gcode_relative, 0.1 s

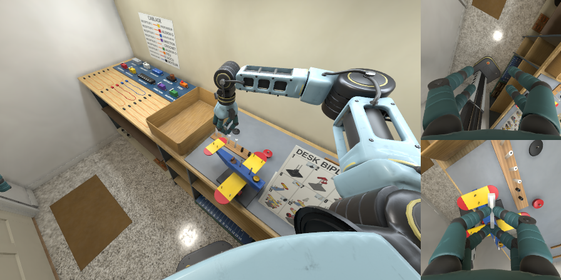R 499 -233 257, -6 -2 -100, 4 -100 2, 0, tips 19 -6 130, 19 10 130, -19 5 130, -19 -5 129. L 360 356 414, 0 0 -100, 81 -59 0, 56, tips 19 36 131, 19 -36 131, -19 -36 131, -19 36 131. Base. Head -21 50. Camera 125 -26 699, 59 -23 -77, -35 -94 0

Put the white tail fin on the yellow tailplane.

T1 G91 G1 X-1.7 Y7.4 Z-5.8 A0.3 B0.3 C4.7 S0.0
T2 G91 G1 X0.0 Y0.0 Z0.0 A0.0 B0.0 C0.0 S56.7
